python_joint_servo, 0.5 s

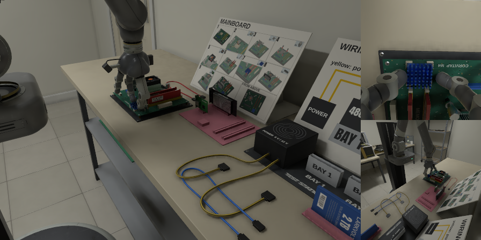R joints -13 19 -6 131 3 36 -103, 449 70 44, -1 7 -100, -1 100 7, 43, tips 0 -33 175, 30 108 169, 0 33 178, -30 112 167. Torso joints 701. Camera 143 -760 434, 44 76 -47, 86 -51 -2
arm.servo_j([-0.232, 0.330, -0.111, 2.286, 0.045, 0.621, -1.794])
arm.gripper.move(0.043)
arm.move_thumb(0.000, -0.033, 0.175)
arm.move_index(0.030, 0.108, 0.169)
arm.move_middle(0.000, 0.033, 0.178)
arm.move_ring(-0.030, 0.112, 0.167)
torso.move(0.701)

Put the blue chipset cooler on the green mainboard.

arm.servo_j([-0.238, 0.286, -0.118, 2.279, 0.009, 0.677, -1.792])
arm.gripper.move(0.054)
arm.move_thumb(0.000, -0.041, 0.177)
arm.move_index(0.030, 0.124, 0.158)
arm.move_ring(-0.030, 0.124, 0.158)
